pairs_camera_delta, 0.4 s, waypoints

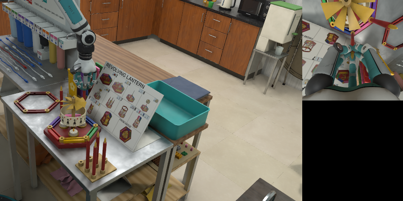R -320 -67 1433, -14 86 50, -25 -52 82, 8, tips 0 -12 146, 11 -3 146, 7 9 146, -7 10 146, -12 -4 146. Base. Camera 1715, 14 -85 -50

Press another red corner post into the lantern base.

position x=-2 y=+9 z=+5 grip=-3 thumb thumb_x=+0 thumb_y=+17 thumb_z=-10 index index_x=-24 index_y=+7 index_z=-17 middle middle_x=-13 middle_y=-20 middle_z=-17 ring ring_x=+15 ring_y=-20 ring_z=-17 little little_x=+22 little_y=+8 little_z=-16 | base forward=+0 left=+0 turn_left=+0.0
